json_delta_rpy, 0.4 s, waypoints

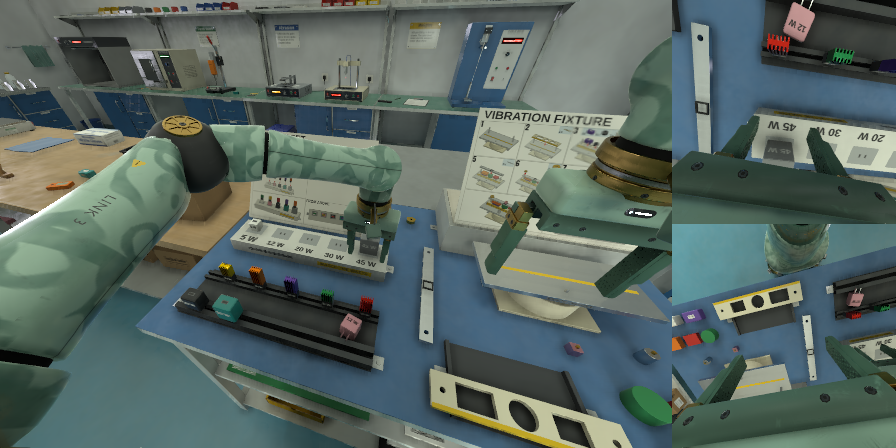R 413 -175 238, 0 0 -100, 0 100 0, 110. L 552 57 65, -3 1 -100, 8 100 1, 66. Base. Camera 176 24 454, 74 22 -63, 28 -96 0

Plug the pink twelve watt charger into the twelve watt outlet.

{"right": {"position": {"x": 0.1, "y": 0.0, "z": -0.1}, "rotation": {"roll": 0.0, "pitch": -0.1, "yaw": 0.0}}, "left": {"position": {"x": -115.0, "y": -0.3, "z": -1.7}, "rotation": {"roll": 0.5, "pitch": 4.0, "yaw": -11.3}, "grip": 0.48}}
